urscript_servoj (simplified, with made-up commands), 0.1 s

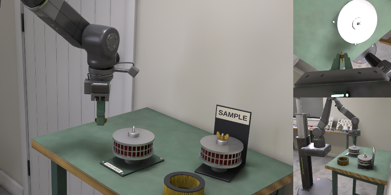R joints 1 30 96 0 54 53, 494 -70 104, 0 0 -100, -81 -58 0, 13. Torso joints 485. Base. Camera -449 -836 577, 79 52 -32, 56 -83 4
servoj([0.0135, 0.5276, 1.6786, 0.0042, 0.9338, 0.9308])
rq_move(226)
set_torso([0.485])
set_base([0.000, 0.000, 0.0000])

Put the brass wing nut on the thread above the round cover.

servoj([0.1155, 0.5208, 1.6140, 0.0043, 1.0068, 0.7593])
rq_move(255)
